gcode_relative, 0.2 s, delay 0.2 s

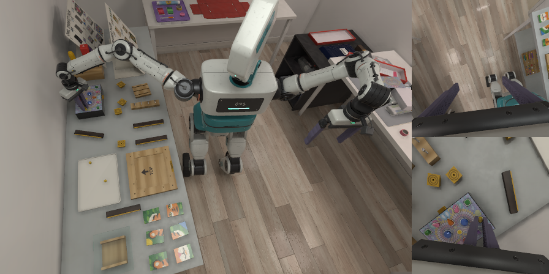R -83 -779 78, 1 0 -100, 82 -58 1, 13. L 379 276 425, 0 0 -100, 0 -100 0, 128. Base. Camera 756 -298 1121, -50 14 -85, 11 99 10

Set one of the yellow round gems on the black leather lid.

T1 G91 G1 X-0.1 Y0.1 Z-0.6 A0.0 B0.0 C0.0 S10.3
